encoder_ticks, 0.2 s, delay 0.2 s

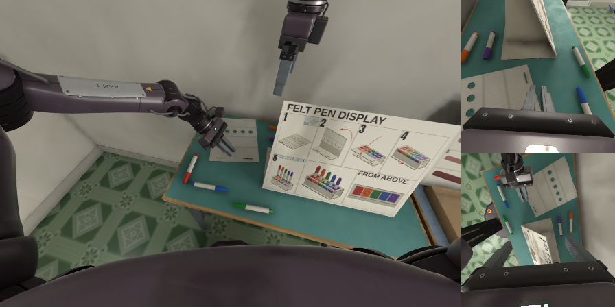R joints 157 12 -143 87 -70 69 80, 487 -153 336, -5 2 -100, 89 -45 -5, 110. L joints 108 25 -128 91 -22 46 59, 473 -24 70, -31 -62 -72, -90 44 0, 10. Torso joints 583. Base. Camera 128 -4 534, 59 -3 -81, -6 -100 0
3836,2182,416,3033,1250,2830,2962,110,3281,2333,595,3080,1799,2574,2720,10,583,0,0,2048

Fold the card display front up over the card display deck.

3838,2183,417,3035,1249,2829,2963,110,3282,2334,595,3082,1799,2573,2720,10,583,42,-62,2193
